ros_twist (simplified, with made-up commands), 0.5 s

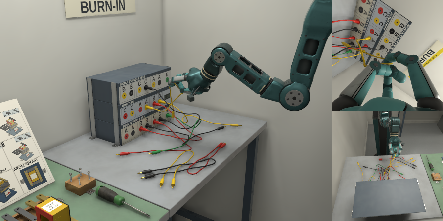R 555 75 1109, 95 1 -30, 30 0 95, 11, tips 0 29 106, 5 3 146, -5 3 147. Base. Camera -129 1079 1441, 55 -77 -34, -82 -58 -1

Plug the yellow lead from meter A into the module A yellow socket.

twist: {linear: {x: 0.000, y: 0.000, z: 0.002}, angular: {x: 0.00, y: -0.01, z: 0.00}}
gripper: {position: 0.024}
thumb: {thumb_x: 0.000, thumb_y: 0.000, thumb_z: 0.000}
index: {index_x: 0.000, index_y: 0.000, index_z: -0.003}
middle: {middle_x: 0.000, middle_y: 0.000, middle_z: 0.000}
cmd_vel: {linear: {x: 0.000, y: 0.000}, angular: {z: 0.000}}
